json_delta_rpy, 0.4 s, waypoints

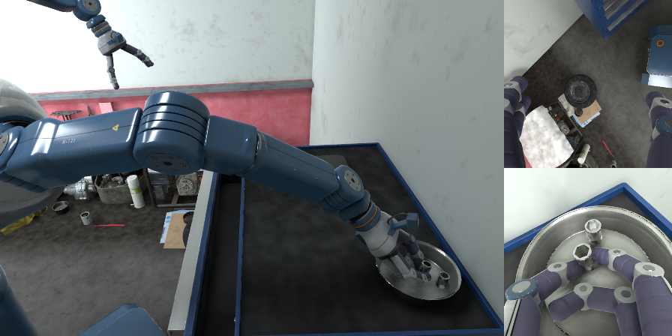R 551 -790 986, 30 -66 -69, -94 -32 -11, 0, tips 0 -11 139, 12 11 146, -12 -22 97. L 539 234 1200, 29 -29 -91, -96 -7 -28, 126, tips 0 75 145, 12 -74 147, -12 -74 147. Camera 22 -895 1519, 58 62 -53, 71 -71 -5

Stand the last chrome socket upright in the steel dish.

{"right": {"position": {"x": -0.6, "y": -0.1, "z": -2.4}, "thumb": {"thumb_x": 0.0, "thumb_y": -4.3, "thumb_z": -0.3}, "index": {"index_x": 0.0, "index_y": -2.2, "index_z": -3.2}, "middle": {"middle_x": 0.0, "middle_y": -0.1, "middle_z": -0.2}}, "left": {"position": {"x": -0.3, "y": 0.1, "z": 0.1}, "rotation": {"roll": -0.1, "pitch": 0.1, "yaw": 0.0}}}
